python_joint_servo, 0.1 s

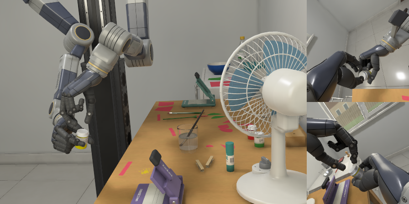R joints -81 37 117 49 89 -41 -81, 496 107 140, 41 85 -33, 91 -40 10, 8, tips 15 30 124, 15 61 125, 6 44 65, -10 42 59, -21 41 53. L joints 1 20 -1 79 34 -85 -67, 487 100 201, 0 0 -100, -36 93 0, 18, tips 15 -30 125, 24 -63 125, 6 -63 125, -10 -41 66, -22 -39 59. Torso joints 757. Camera 1439 460 462, -96 -16 -22, -15 99 -8
right.servo_j([-1.417, 0.653, 2.047, 0.854, 1.550, -0.721, -1.410])
right.gripper.move(0.008)
right.move_thumb(0.015, 0.030, 0.124)
right.move_index(0.015, 0.061, 0.125)
right.move_middle(0.006, 0.044, 0.065)
right.move_ring(-0.010, 0.042, 0.059)
right.move_little(-0.021, 0.041, 0.053)
left.servo_j([0.010, 0.354, -0.014, 1.385, 0.599, -1.487, -1.176])
left.gripper.move(0.018)
left.move_thumb(0.015, -0.030, 0.125)
left.move_index(0.024, -0.063, 0.125)
left.move_middle(0.006, -0.063, 0.125)
left.move_ring(-0.010, -0.041, 0.066)
left.move_little(-0.022, -0.039, 0.059)
torso.move(0.757)

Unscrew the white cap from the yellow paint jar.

right.gripper.move(0.000)
right.move_thumb(0.015, 0.034, 0.123)
right.move_index(0.016, 0.058, 0.124)
right.move_middle(0.006, 0.044, 0.066)
right.move_ring(-0.010, 0.042, 0.058)
left.servo_j([0.012, 0.369, -0.014, 1.423, 0.599, -1.530, -1.148])
left.gripper.move(0.033)
left.move_thumb(0.015, -0.019, 0.124)
left.move_index(0.024, -0.074, 0.125)
left.move_middle(0.006, -0.074, 0.125)
left.move_little(-0.021, -0.039, 0.059)
